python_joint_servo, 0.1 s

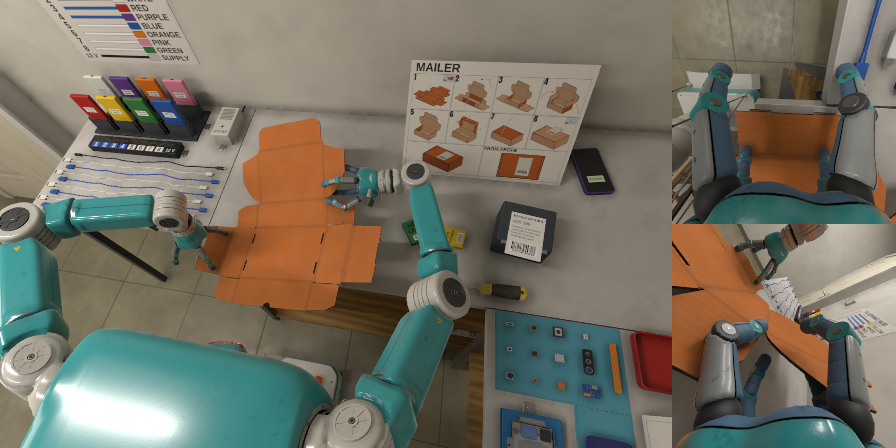R joints 62 33 -34 52 134 -80 -11, 580 -104 890, -14 98 -15, 94 18 28, 53, tips 0 -32 123, 32 0 123, 0 35 124, -31 0 123. L joints 80 62 -78 116 85 -87 -61, 415 247 780, -1 13 -99, 69 72 9, 126, tips 0 73 123, 73 0 123, 0 -71 124, -76 0 122. Torso joints 312. Base. Camera 93 -316 1653, 44 20 -87, 20 -97 -13
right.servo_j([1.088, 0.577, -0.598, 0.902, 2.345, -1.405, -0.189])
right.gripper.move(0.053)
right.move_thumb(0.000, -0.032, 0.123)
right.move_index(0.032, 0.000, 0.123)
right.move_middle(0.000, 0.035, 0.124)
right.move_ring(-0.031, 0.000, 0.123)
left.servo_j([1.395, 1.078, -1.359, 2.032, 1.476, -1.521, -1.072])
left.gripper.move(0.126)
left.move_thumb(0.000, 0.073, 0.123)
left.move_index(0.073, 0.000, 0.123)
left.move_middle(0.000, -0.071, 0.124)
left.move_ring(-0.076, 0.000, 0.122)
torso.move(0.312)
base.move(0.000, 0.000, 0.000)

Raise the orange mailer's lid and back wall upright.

right.servo_j([1.069, 0.590, -0.581, 0.972, 2.327, -1.419, -0.268])
right.gripper.move(0.037)
right.move_index(0.032, 0.000, 0.124)
right.move_middle(0.000, 0.025, 0.122)
right.move_ring(-0.032, 0.000, 0.123)
left.servo_j([1.392, 1.045, -1.394, 2.022, 1.432, -1.544, -1.016])
left.move_middle(0.000, -0.068, 0.125)
left.move_ring(-0.067, 0.000, 0.126)
